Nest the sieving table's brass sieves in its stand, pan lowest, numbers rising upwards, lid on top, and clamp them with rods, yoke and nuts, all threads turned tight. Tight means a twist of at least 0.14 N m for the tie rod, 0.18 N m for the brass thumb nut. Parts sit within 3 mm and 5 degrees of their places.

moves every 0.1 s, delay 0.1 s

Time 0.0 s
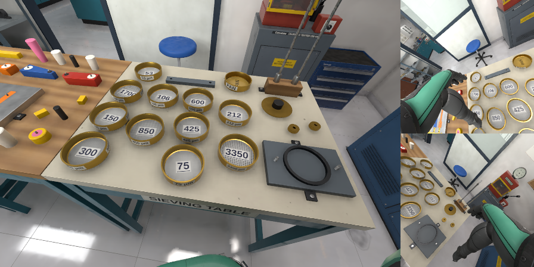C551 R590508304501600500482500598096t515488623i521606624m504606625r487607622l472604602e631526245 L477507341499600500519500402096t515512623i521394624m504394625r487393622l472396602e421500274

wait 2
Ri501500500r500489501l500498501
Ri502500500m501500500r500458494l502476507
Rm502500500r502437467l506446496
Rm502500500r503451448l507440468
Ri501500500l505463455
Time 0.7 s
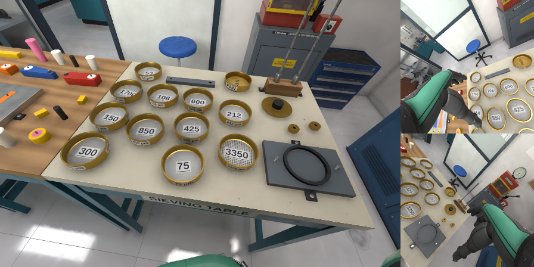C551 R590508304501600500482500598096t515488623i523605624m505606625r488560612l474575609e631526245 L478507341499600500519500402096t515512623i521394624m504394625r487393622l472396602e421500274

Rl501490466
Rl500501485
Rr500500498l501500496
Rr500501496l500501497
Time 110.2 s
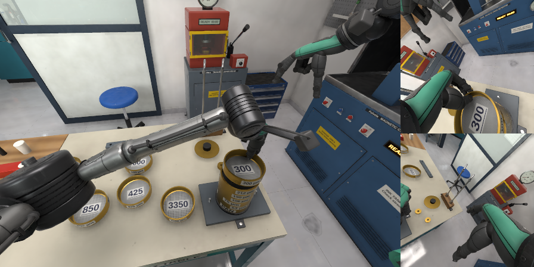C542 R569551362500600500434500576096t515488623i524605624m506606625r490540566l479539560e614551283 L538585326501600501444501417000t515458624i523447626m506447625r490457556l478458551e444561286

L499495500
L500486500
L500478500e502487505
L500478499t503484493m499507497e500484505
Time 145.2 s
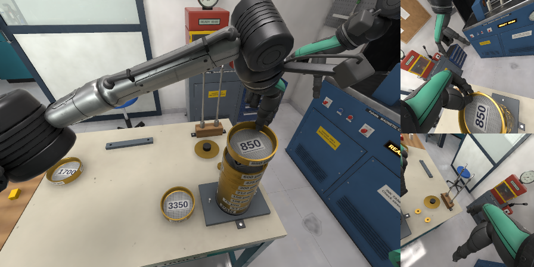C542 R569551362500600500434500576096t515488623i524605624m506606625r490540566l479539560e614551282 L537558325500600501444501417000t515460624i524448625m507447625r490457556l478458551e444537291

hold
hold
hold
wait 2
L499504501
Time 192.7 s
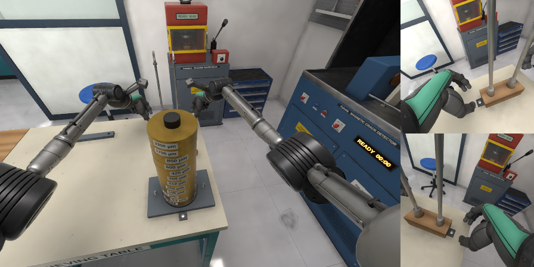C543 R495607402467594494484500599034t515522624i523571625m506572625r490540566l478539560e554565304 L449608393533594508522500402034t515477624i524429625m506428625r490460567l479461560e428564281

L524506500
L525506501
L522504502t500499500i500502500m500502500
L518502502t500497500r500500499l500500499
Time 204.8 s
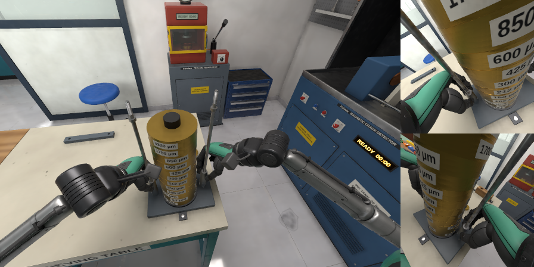C543 R507602322467593487443491582013t516531624i524560625m506557625r490543556l478542551e606583263 L469606313522597507517503402013t516467624i525438626m507441625r490457556l478458551e399585233

R500501499497500500500
R501501499497500498500 Lt505483495
R501501499498500497500
R501500499500500497500
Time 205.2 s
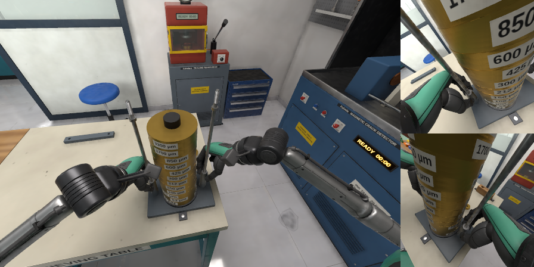C543 R508602321467593483443495582013t516531624i524560625m506557625r490543556l478542551e605583264 L469606313522597507517503402013t516467625i525438626m507441625r490457556l478458551e399585233

R501500500502500497500t499516495i498491498
R501500501503500498500
R501500501504499500500
R500501500503499502500
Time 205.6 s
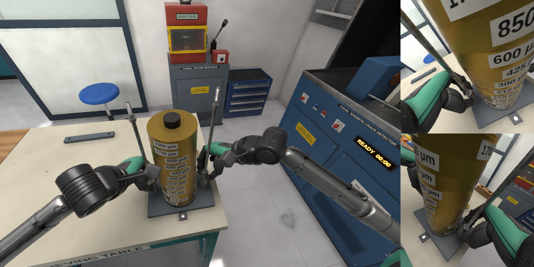C543 R508602322470594487442493581013t515531624i523560626m506558625r490543556l478542551e605583264 L469606313522597506517503402013t517467625i525438626m507441625r490457556l478458551e399585233

R499501500501500503500
R499502500
R500503500498500501500
R500503499498500500500
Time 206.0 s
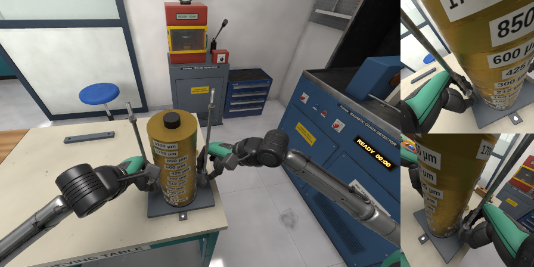C543 R508602322467594487442491581013t514531624i523560626m506557625r490543556l478542551e606583263 L469606313522597507517503402013t517467625i525438626m507441625r490457556l478458551e399585233

R501503499498500499500
R501503499499500499500 Lt503483494
hold
hold
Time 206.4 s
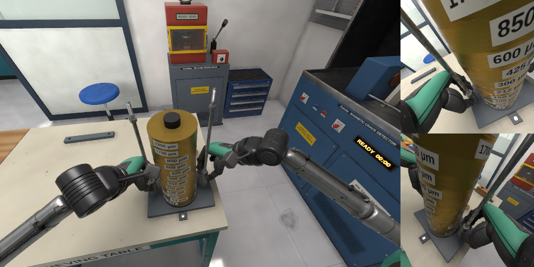C543 R508602322468594486442493581013t514531624i523560626m506557625r490543556l478542551e606583264 L469606313522597507517503402012t516467625i525438626m507441625r490457556l478458551e399585233

R500501500501500501500
R499500500503500502500
R499500500501500502500
R499500500499500502500
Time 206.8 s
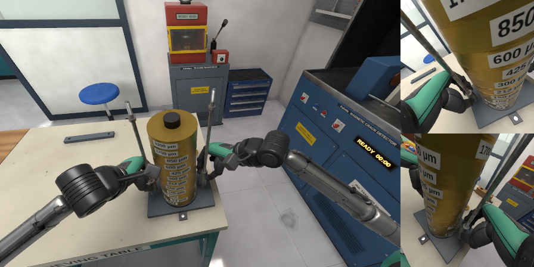C543 R507602322466593488443490581013t514531624i523560626m506558625r490543556l478542551e606583262 L469606313522597506517503402012t516467625i525438626m507441625r490457556l478458551e399585233

R500500500497500502500t502515495i499490496
R500500499496500501500
R500500498496500499500
R500500498497500498500
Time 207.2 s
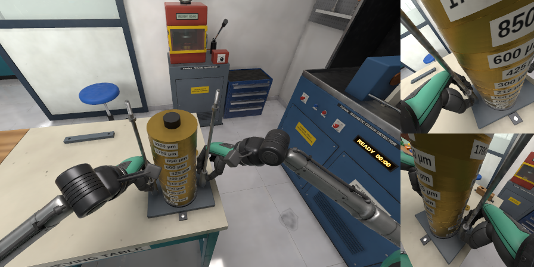C543 R507602321465592484443493582013t514531624i524559625m506558625r490543556l478542551e606583263 L469606313522597506517503402012t516467625i525438626m507441625r490457556l478458551e399585233

R501500499498500497500
R502499500499500496500
R502499500501500496500
R501499500502500497500
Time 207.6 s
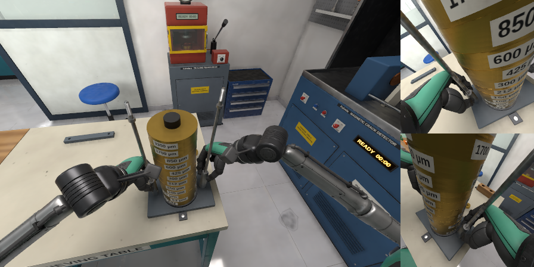C543 R508602321469593482442497582013t514531624i524559625m506557625r490543556l478542551e605583265 L469606313522597506517503402012t516467625i525438626m507441625r490457556l478458551e399585233

R500499500503500498500
R500499501504500499500
R500500501504500500500t503516495
R500500501504499501500
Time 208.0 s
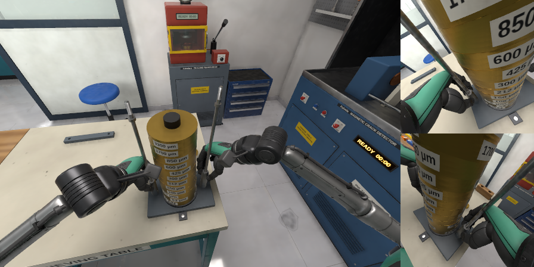C543 R508602321471595486442495582012t514531624i524559625m506557625r490543556l478542551e605583265 L469606313522597506517503402012t516467625i525438626m507441625r490457556l478458551e399585233

R499500501503499503500
R499500501502500504500
R499500500500500504500
R499500499499500503500
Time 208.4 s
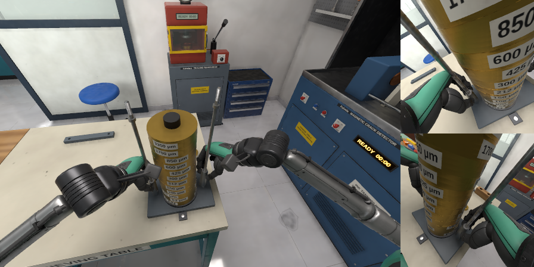C543 R508602322467594489442489581012t515531624i524560625m506556625r490543556l478542551e606583263 L469606313522597507517503402012t516467625i525438626m507441625r490457556l478458551e399585233

R500501499497500501500
R501502499497500498500
hold
R500502499499500499500i497490496m500495498
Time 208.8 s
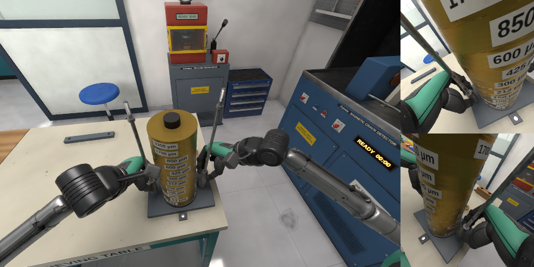C543 R508602322467594486442492581012t515531624i524560625m506556625r490543556l478542551e606582263 L469606313522597507517503402012t516467625i525438626m507441625r490457556l478458551e399585233

hold
hold
L500502500
L500504500
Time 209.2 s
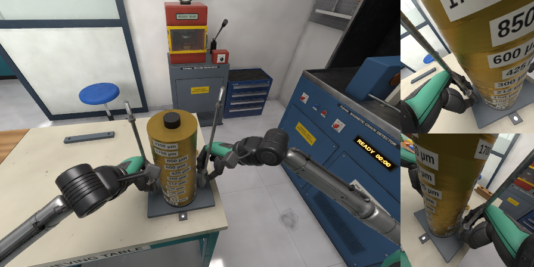C543 R508602322468594486442492581012t516531624i523560625m506556625r490543556l478542551e606583264 L469606313522597507517503402012t516467625i525438626m507441625r490457556l478458551e399585233

L500504500
L500505500500501500500
L500505501500507500500
L500504501500513500500
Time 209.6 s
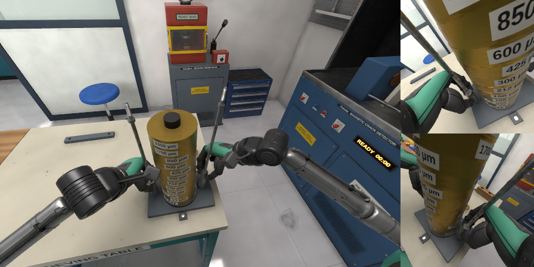C543 R508602322468594486442492581012t516531624i523560625m506557625r490543556l478542551e606583264 L469607313523597507516504401012t516467624i525438626m507441625r490457556l478458551e399585233

L500504501499517500500
L500504502499519500500
L501504502500519501500
L501504501500518501500
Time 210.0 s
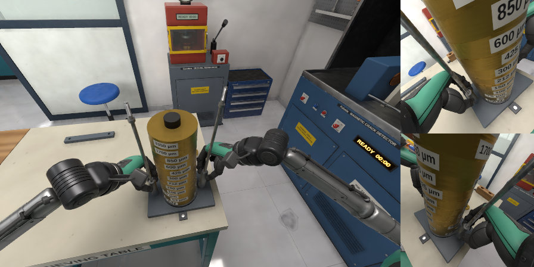C543 R508602322468594486442492581012t516531624i523560625m506556625r490543556l478542551e606583264 L469607314524597501491503400012t517467624i525439626m507441625r490457556l478458551e395580232

L501503501500512500500
hold
hold
L501499500
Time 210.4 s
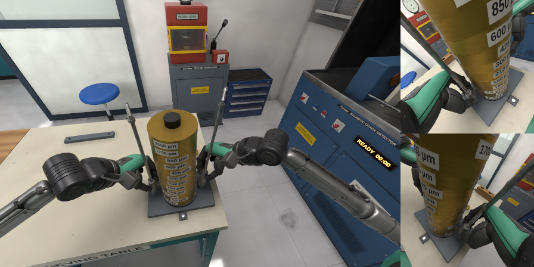C543 R508602322468594486442492581012t516531624i523560625m506556625r490543556l478542551e606583264 L469607314523597498477503403012t516467624i525439626m507441625r490457556l478458551e392577232

L501495500
L501495500
hold
hold
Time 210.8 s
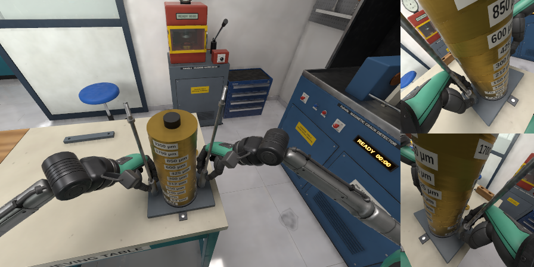C543 R508602322468594486442492581012t516531624i523560625m506556625r490543556l478542551e606583263 L469606313523597497477503403013t516467624i525438626m507441625r490457556l478458551e392577232

R501500499
R500498499
R500496499
R500495499
R501495500
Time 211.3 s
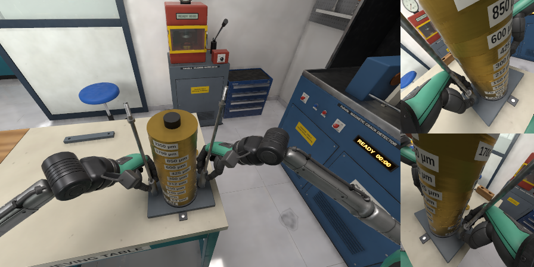C543 R508601321468594485442493581012t516531624i523560625m506557625r490543556l478542551e606582264 L469606313523597497477503403013t516467625i525439626m507441625r490457556l478458551e392577232

Rt500515495
hold
hold
R500497499
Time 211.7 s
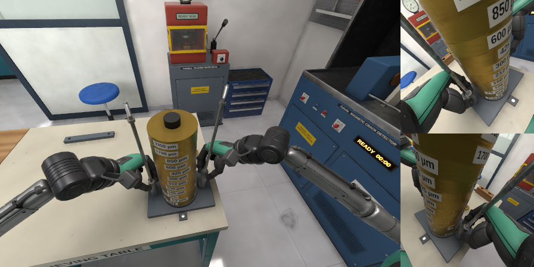C543 R508601321468594485442493581012t515531624i523560625m506557625r490543556l478542551e606582264 L469606313523597498477503403013t516467625i525439626m507441625r490457556l478458551e392577232

R500495499
R501492500
R503492501500501499500
R507495502499501497500
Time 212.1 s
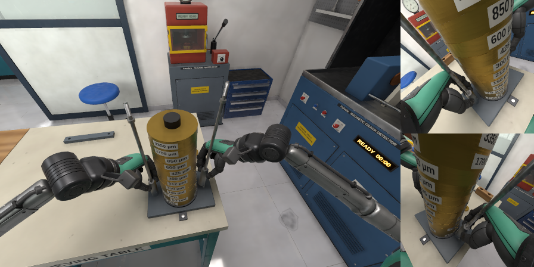C543 R508599321468594486442493581012t514531624i523560625m506557625r490543556l478542551e606582265 L469606313523597498477503403013t516467625i525439626m507441625r490457556l478458551e392577232

R510500504498500495500
R511502505498500495500
R510502504499500496500
R507501502499500497500
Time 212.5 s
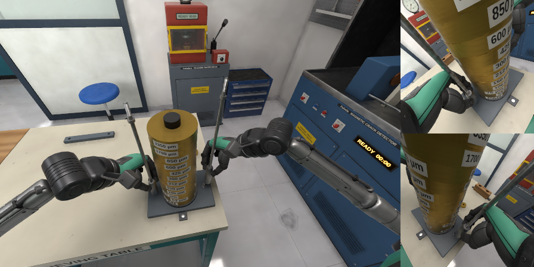C543 R512599323474595483442498582012t514531624i523560625m506557625r490543556l478542551e607580266 L469606313523597498477503403013t516467625i524439626m507441625r490457556l478458551e392577232

R505500501
R502500500500500499500
hold
hold
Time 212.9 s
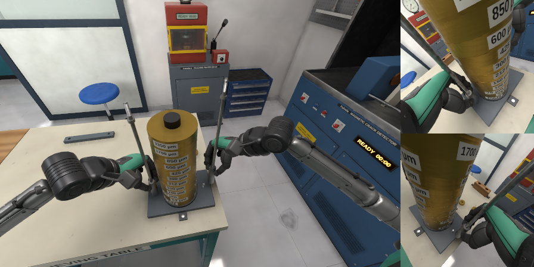C543 R513600324476596483442500582012t514531624i523560625m506557625r490543556l478542551e607580267 L469606313523597498477503403013t516467625i524439626m507441625r490457556l478458551e392577232

hold
Rt502515495
hold
hold
R499499499
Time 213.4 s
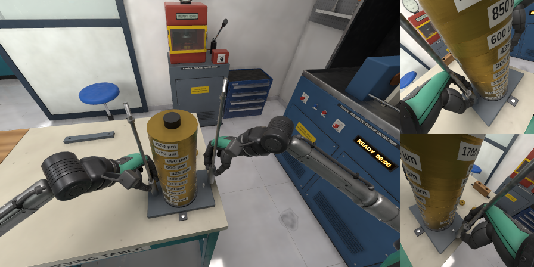C543 R513600324476596483442500582012t515531624i523560625m506557625r490543556l478542551e607580267 L469606313523597498477503403013t516467625i524439626m507441625r490457556l478458551e392577232

R497499498500500499500
R493499496500500498500
R489499495500500497500
R488500495501500497500
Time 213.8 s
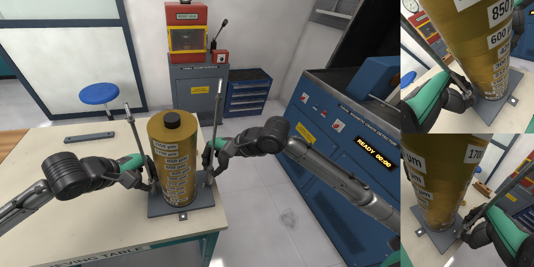C543 R510600322479596483442502582012t515531624i523560625m506557625r490543556l478542551e604581269 L469606313523597498477503403013t516467625i524439626m507441625r490457556l478458551e392577232

R490500496501500497500
R495501497
R499503499
R501504499
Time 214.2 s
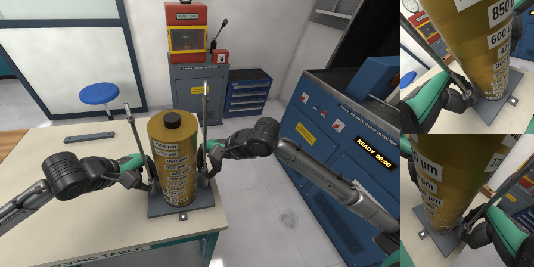C543 R508601321481597484443503582012t515531624i523560625m506557625r490543556l478542551e602582271 L469606313523597498477503403013t516467625i524439626m507441625r490457556l478458551e392577232

R500503499
R500503499
R500504499
hold
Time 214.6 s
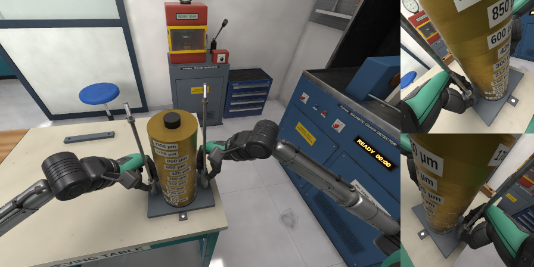C543 R508602322481597484443502582012t515531624i523560625m506556625r490543556l478542551e602583270 L469606313523597498477503403013t516467625i525439626m507441625r490457556l478458551e392577232

hold
R501501500500500500500
R501500500501500501500
R500500499
R500500499499500501500
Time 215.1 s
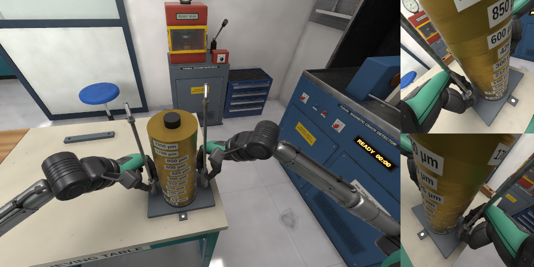C543 R508602322480597485442501582012t515531624i523560625m506556625r490543556l478542551e602583270 L469606313523597498477503403013t516467625i524439626m507441625r490457556l478458551e392577232

R500500499497500501500
R501500499497500500500
R501500499498500498500
R501500499499500496500
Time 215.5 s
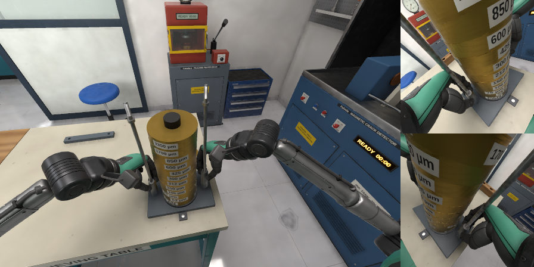C543 R508602321481596481443504582012t515531624i523560625m506557625r490543556l478542551e602583270 L469606313523597498477503403013t516467625i524439626m507441625r490457556l478458551e392577232

R501500499501500497500
R501500499503500498500
R501499500503500499500
R501499501503500501500
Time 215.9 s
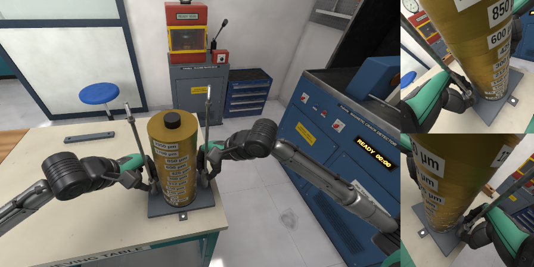C543 R508602321484597484443504582012t515531624i523560625m506557625r490543556l478542551e601582271 L469606313523597498477503403013t516467624i525439626m507441625r490457556l478458551e392577232

R500500501502500503500
R499500500501500503500
R500501499499500501500
R501502499498500499500
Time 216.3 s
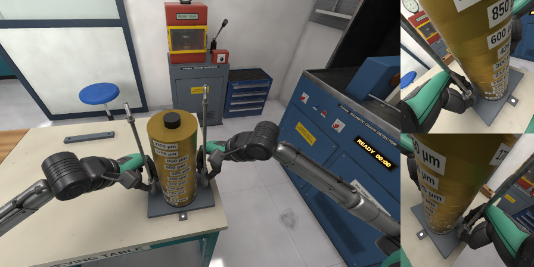C543 R508602322481597486443501582012t515531624i523560625m506557625r490543556l478542551e602583270 L469606313523597498477503403013t516467625i524439626m507441625r490457556l478458551e392577232

R501502499498500499500
hold
hold
R500500499501499501500
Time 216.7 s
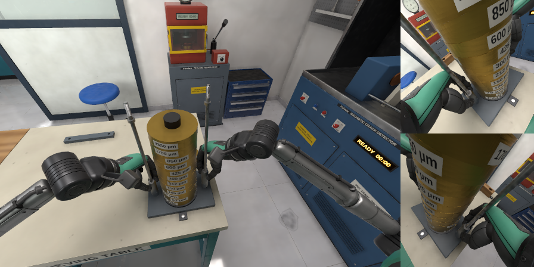C543 R508602322481597484443503582012t515531624i523560625m506556625r490543556l478542551e602583270 L469606313523597498477503403013t516467625i525439626m507441625r490457556l478458551e392577232

R499499500503499502500
R499499500502500502500
R500500499499501503500
R500500498497500502500
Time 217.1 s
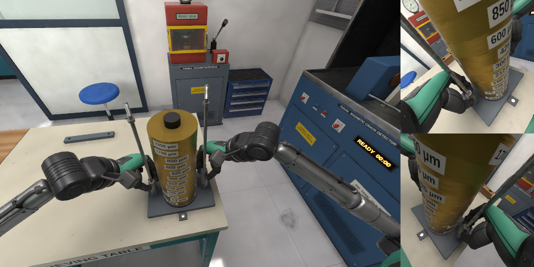C543 R507602322479597486442500582012t515531624i523560625m506557625r490543556l478542551e603583269 L469606313523597498477503403013t516467625i524439626m507441625r490457556l478458551e392577232

R500500498496500501500
R500500498496500499500
R501500498497500497500 Lt505482494m499502500
R501500499498500497500
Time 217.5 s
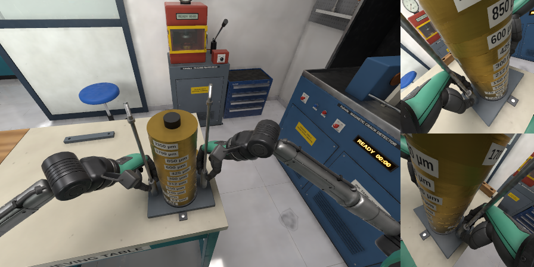C543 R508602321479596481442504582013t515531624i523560625m506557625r490543556l478542551e602583270 L469606313523597498477503403013t516467625i524439626m507441625r490457556l478458551e392577232

R502499499499500496500
R502499499501500496500
R502499500502500497500
R501499501503500498500
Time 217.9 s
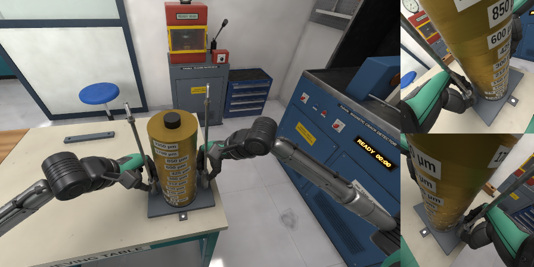C543 R508602321484597481443507582012t515531624i523560625m506557625r490543556l478542551e601582272 L469606313523597498477503403012t516467625i525439626m506441625r490457556l478458551e392577232

R501499501504500499500
R500499501504500500500
R500499501504500501500
R500500501503499503500
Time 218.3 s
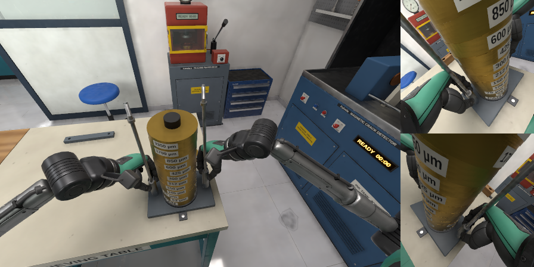C543 R508602322485598486443503582012t515531624i523560625m506557625r490543556l478542551e602582271 L469606313523597498477503403012t516467625i524439626m506441625r490457556l478458551e392577232

R500500500502499504500
R499500500500500504500
R499500499499500504500
R500500498497500501500
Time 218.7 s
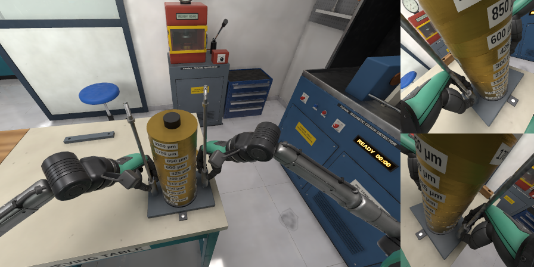C543 R508602322480597487442499582012t515531624i523560625m506557625r490543556l478542551e603582269 L469606313523597498477503403012t516467625i524439626m506441625r490457556l478458551e392577232

R501501498497500498500
R500501499498500498500
hold
R501501499499500499500
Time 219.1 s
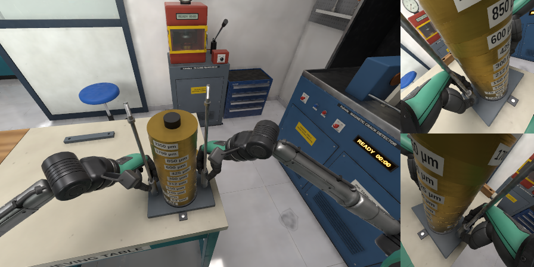C543 R508602322481597484442502582012t515531624i523560625m506557625r490543556l478542551e602582270 L469606313523597498477503403012t516467625i525439626m506441625r490457556l478458551e392577232

hold
hold
R500499499
R500498499
R500496499
